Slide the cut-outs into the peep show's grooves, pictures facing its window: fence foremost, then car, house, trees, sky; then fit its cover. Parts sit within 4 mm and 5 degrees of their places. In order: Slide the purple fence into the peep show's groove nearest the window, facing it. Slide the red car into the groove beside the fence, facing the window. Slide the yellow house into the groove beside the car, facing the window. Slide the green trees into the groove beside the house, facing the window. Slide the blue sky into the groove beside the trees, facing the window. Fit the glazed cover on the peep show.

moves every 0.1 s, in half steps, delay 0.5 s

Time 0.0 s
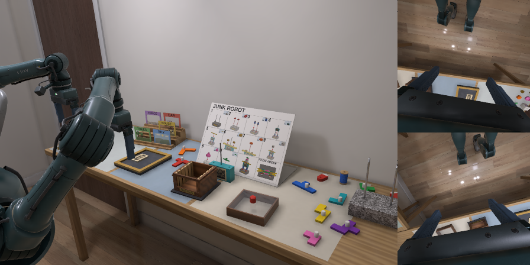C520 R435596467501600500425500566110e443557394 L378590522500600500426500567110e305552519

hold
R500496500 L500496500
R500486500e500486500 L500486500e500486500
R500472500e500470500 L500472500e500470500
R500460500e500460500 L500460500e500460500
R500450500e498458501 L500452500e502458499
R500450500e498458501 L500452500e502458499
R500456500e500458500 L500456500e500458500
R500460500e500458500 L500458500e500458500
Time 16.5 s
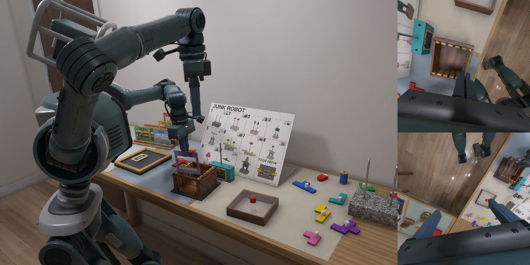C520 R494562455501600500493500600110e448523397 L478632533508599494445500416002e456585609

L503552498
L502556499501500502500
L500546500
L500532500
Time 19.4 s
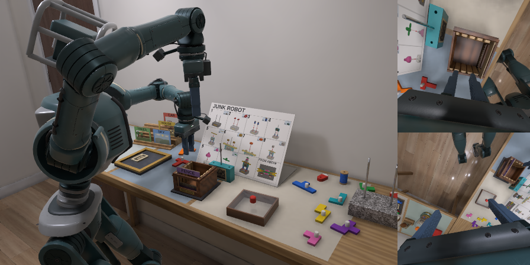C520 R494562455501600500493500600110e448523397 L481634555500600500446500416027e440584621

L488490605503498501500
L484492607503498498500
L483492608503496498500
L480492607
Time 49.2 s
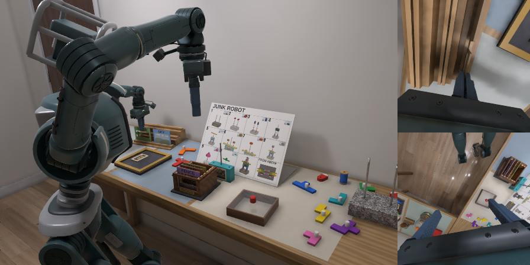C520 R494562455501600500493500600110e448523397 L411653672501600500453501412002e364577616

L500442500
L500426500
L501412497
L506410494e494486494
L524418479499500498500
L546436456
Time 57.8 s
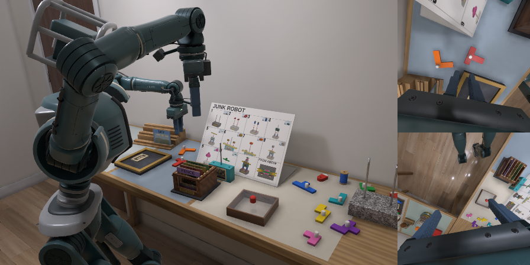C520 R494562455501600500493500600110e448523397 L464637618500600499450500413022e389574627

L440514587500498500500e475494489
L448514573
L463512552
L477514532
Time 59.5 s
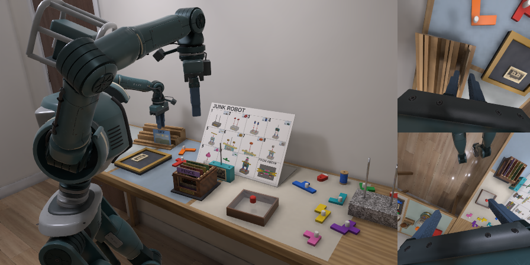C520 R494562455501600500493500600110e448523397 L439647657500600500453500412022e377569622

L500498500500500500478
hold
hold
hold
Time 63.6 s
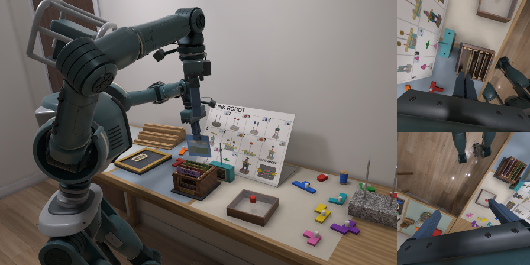C520 R494562455501600500493500600110e448523397 L490623551508599494446500416002e447589616

L500520500
L500540500501502497500
L500542500
L498532501
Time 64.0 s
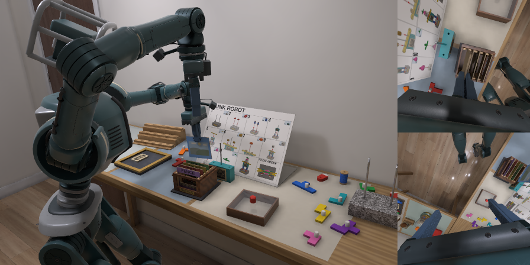C520 R494562455501600500493500600110e448523397 L490624551508599494446499416002e447590616

L497520502
L495514503501500502500
L500512500503500505500
L505518497506500510500
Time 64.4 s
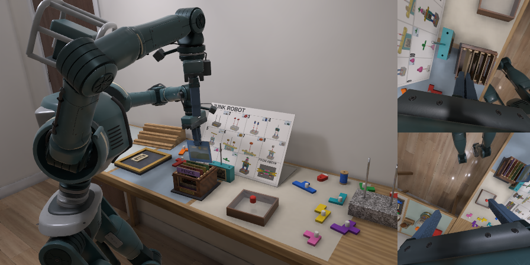C520 R494562455501600500493500600110e448523397 L490631551509599494445500417002e446592616

L507530496507500512500
L507542496506500510500
L505552497504500507500
L502554499
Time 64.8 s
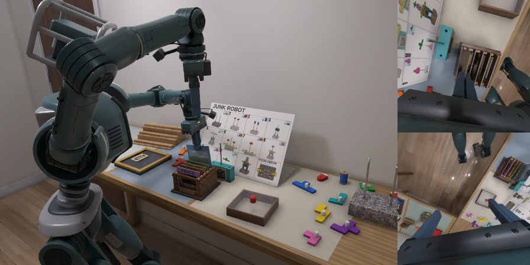C520 R494562455501600500493500600110e448523397 L490634551508600495445500417002e445593616

L500544500
L500532500
L500516500
hold
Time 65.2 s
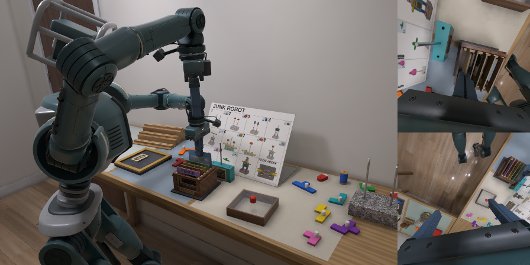C520 R494562455501600500493500600110e448523397 L492643550500600499445500417002e449597613

hold
L499500498500500500512
hold
hold
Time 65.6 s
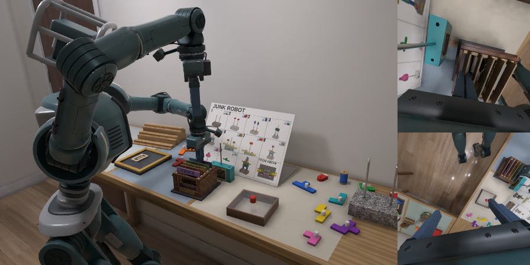C520 R494562455501600500493500600110e448523397 L492650550500600499445500416002e449600613

hold
hold
hold
hold
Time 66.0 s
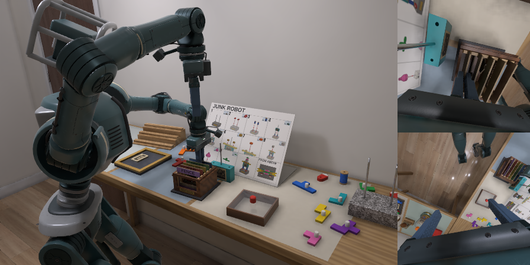C520 R494562455501600500493500600110e448523397 L491650550500600500445500416014e449600612

hold
hold
L503484501
L503466501
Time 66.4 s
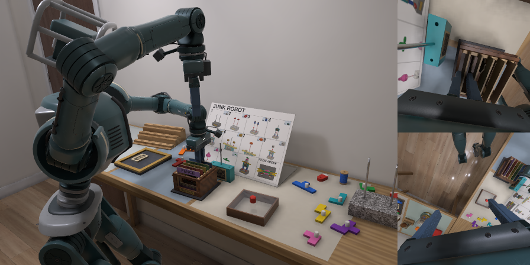C520 R494562455501600500493500600110e448523397 L491650550500600499445500416014e449600612

L500454500
L501452497500500500528
L512462486
L527478468
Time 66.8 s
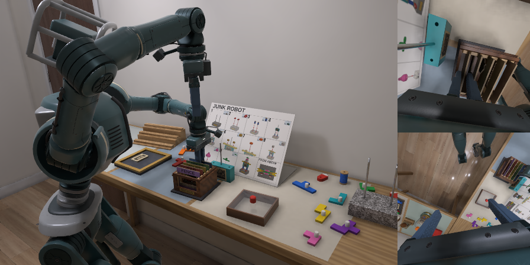C520 R494562455501600500493500600110e448523397 L492649550500600499445500416014e449599612

L547494446
L560506429e568502434
L569512420502498499500
L572514418
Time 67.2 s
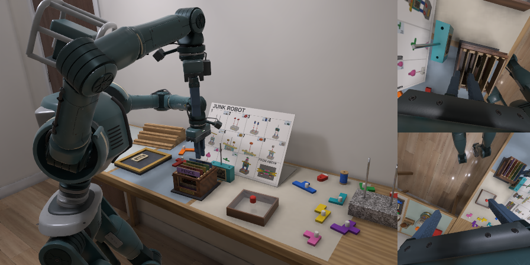C520 R494562455501600500493500600110e448523397 L493639549501600499445500417028e451596611

L573518415
L572522418
L572526418
L572528418500498500500
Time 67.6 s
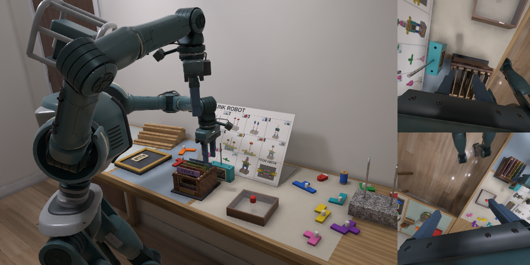C520 R494562455501600500493500600110e448523397 L505640535500600500445500416042e465597598

L569530420
L566530426
L553530441
L541528455
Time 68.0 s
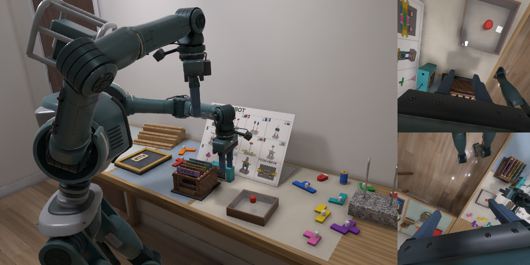C520 R494562455501600500493500600110e448523397 L520644517500600500446500416042e476597577

L524524474
L511518491
L503514498
hold
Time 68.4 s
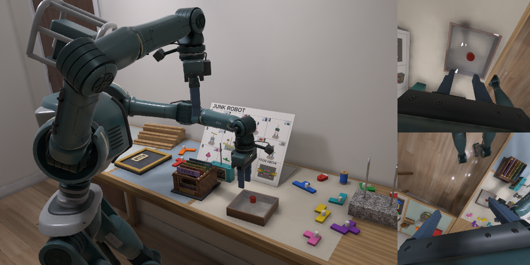C520 R494562455501600500493500600110e448523397 L533650501499600500447500415042e481597554

L500504500
L501502502
hold
hold
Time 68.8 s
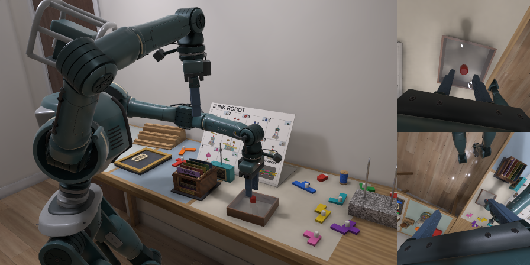C520 R494562455501600500493500600110e448523397 L537654497500600500447500415042e481597548

L502514499
L503528498499500498500
L502534499
L502530499
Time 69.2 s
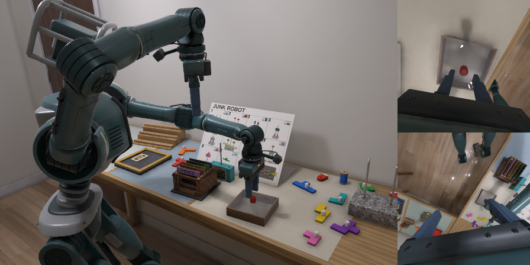C520 R494562455501600500493500600110e448523397 L537655497500600500447500415042e481598548

L502518499
hold
L500500500
L500500500500500500460
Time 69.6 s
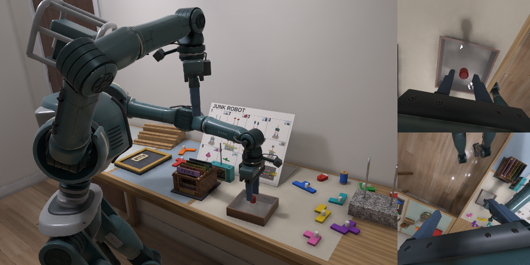C520 R494562455501600500493500600110e448523397 L537660497500600500447500415042e481600547

L500500500500500500460
L500500500500500500460
hold
hold
hold
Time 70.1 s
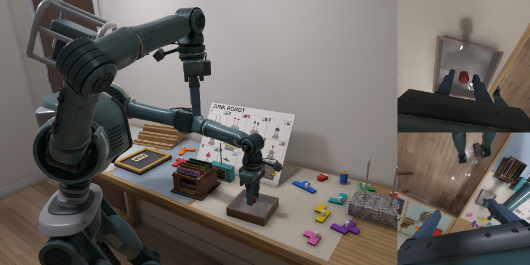C520 R494562455501600500493500600110e448523397 L537662497501600500447500415042e480601546

hold
hold
L498482501
L493460504
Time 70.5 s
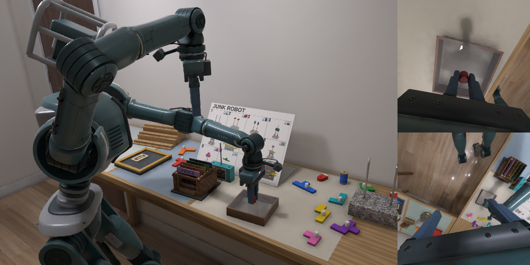C520 R494562455501600500493500600110e448523397 L537662497501600500447500415021e480601546

L481434516
L466420529
L449420544
L435428555
L426440560
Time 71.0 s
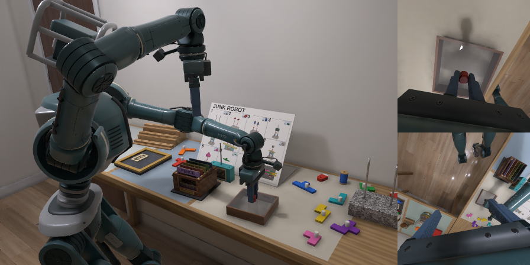C520 R494562455501600500493500600110e448523397 L537658497501600500447500415021e481599548

L424450564
L420456566501502502500
L419464567e464476591
L418470570e459472587
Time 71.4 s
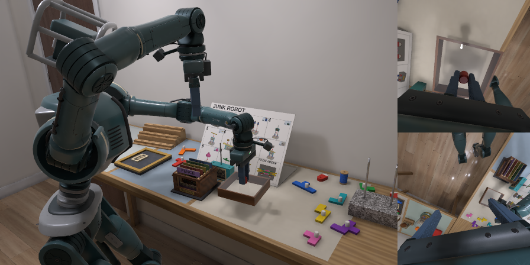C520 R494562455501600500493500600110e448523397 L527642506501600500446500416021e480595566

L416476571e452464587
L414484570e443472585
L419494567
L433506556
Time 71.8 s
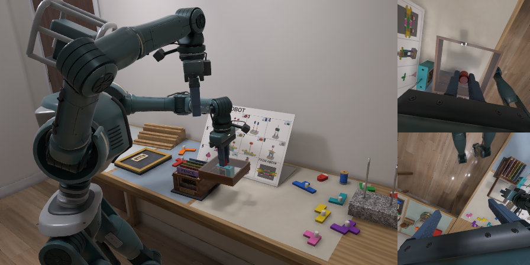C520 R494562455501600500493500600110e448523397 L510633520502600500446501416021e474592586

L452516538
L473518521
L491516508
L498512501
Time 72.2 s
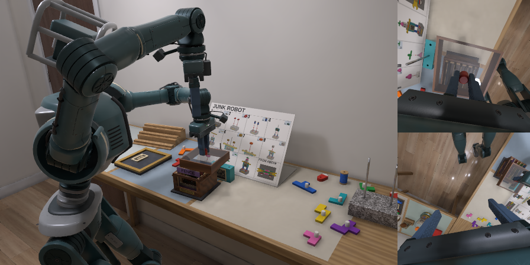C520 R494562455501600500493500600110e448523397 L492629535502600500446501416021e462587604

L500508500
hold
hold
hold
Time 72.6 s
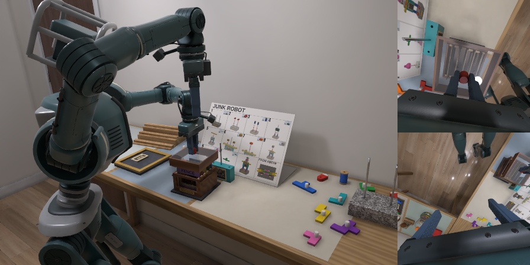C520 R494562455501600500493500600110e448523397 L485633541501600500446501416021e456588609

L500516500498502501500
L501532502
L499532503
L501524502
L500518500
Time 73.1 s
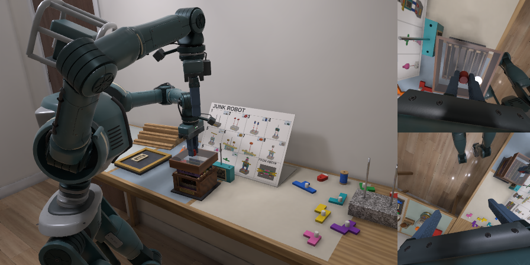C520 R494562455501600500493500600110e448523397 L485634541501600500446501416021e456589609

L500514500
L500514500
L500512500
L500506500
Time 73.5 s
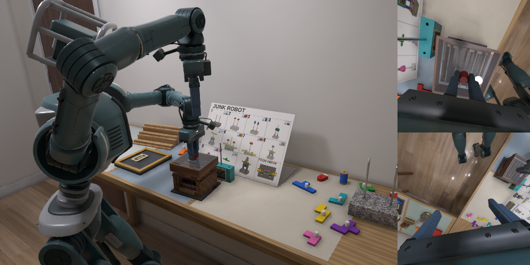C520 R494562455501600500493500600110e448523397 L485639541500600499445500416021e455592610

hold
hold
L500506500500500500521
hold
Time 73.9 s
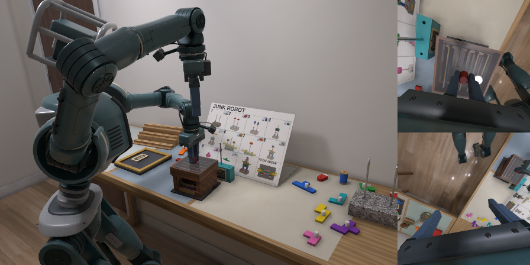C520 R494562455501600500493500600110e448523397 L485643541500600500445500416021e454593610

hold
hold
hold
hold
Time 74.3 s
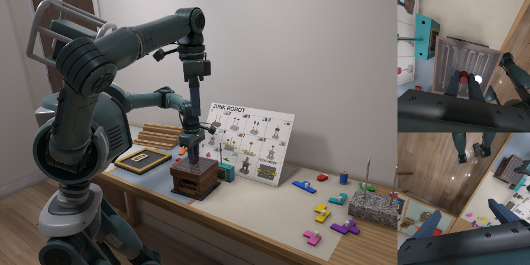C520 R494562455501600500493500600110e448523397 L485643541500600500445500416027e454593610

L500490500
L500474500
L498452497
L495428491
L488418479
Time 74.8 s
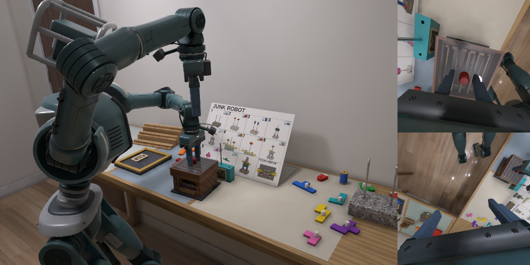C520 R494562455501600500493500600110e448523397 L486644541500600500445500416042e454593610

L479422464
L474442460e530460475
L478462467e523458480
L487482478e513470490
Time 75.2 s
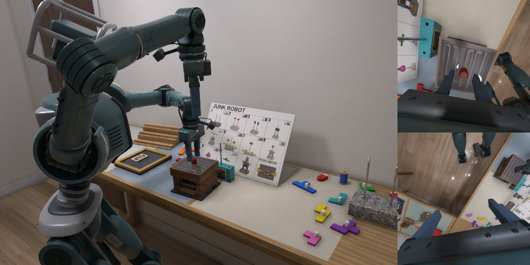C520 R494562455501600500493500600110e448523397 L485634540500600499445500416042e456589609

Le505486492
L499500498
hold
hold
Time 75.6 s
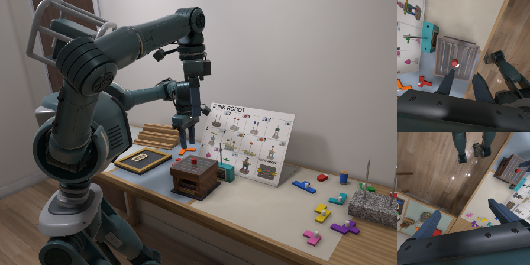C520 R494562455501600500493500600110e448522397 L480620533501600500445500417042e462581605

hold
hold
hold
hold
